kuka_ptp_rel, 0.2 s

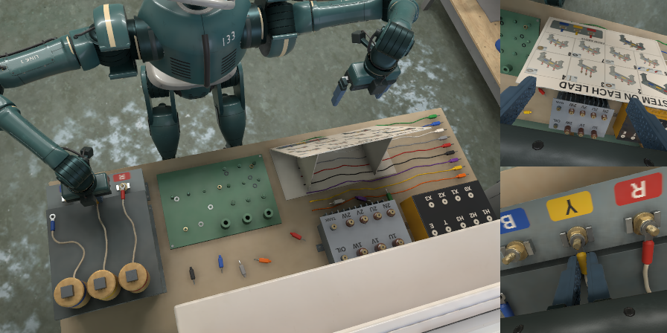R joints 97 80 -107 120 -94 81 -141, 361 -357 904, 0 0 -100, -1 100 0, 9. L joints 148 71 -112 110 -61 114 -138, 330 349 1182, 0 0 -100, 0 100 0, 110. Torso joints 386. Base. Camera 763 -141 1987, -35 20 -92, 25 96 11

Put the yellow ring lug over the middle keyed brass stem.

R: GRIP(6.3)
